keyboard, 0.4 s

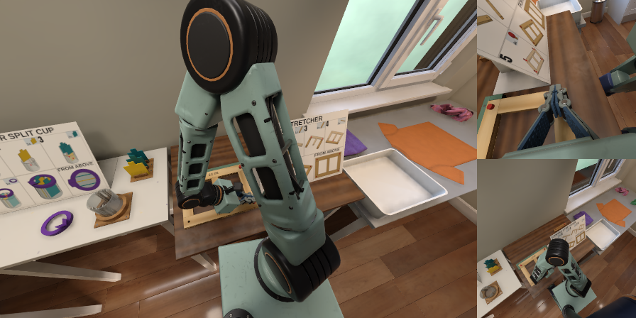R 56 582 280, 68 68 27, 37 0 -93, 0. Base. Camera 642, 0 77 64, 100 0 0

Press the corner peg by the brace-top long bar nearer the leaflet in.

> f16
